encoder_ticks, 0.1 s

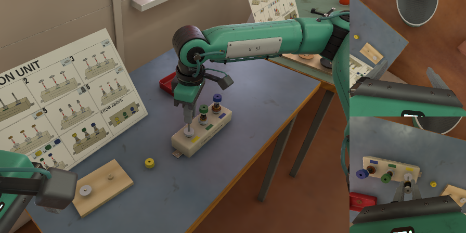R joints -7 93 12 117 -85 93 -146, 433 -498 121, 0 0 -100, 12 99 0, 19. L joints 115 12 -88 86 -66 98 -104, 537 -40 306, 0 0 -100, 0 100 0, 110. Torso joints 578. Base. Camera 326 34 636, 20 -70 -69, -97 -24 -3
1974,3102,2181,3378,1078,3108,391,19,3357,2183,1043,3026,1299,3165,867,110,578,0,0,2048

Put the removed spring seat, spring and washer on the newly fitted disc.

1975,3099,2180,3378,1075,3110,390,11,3357,2183,1043,3026,1299,3165,867,110,578,0,0,2048
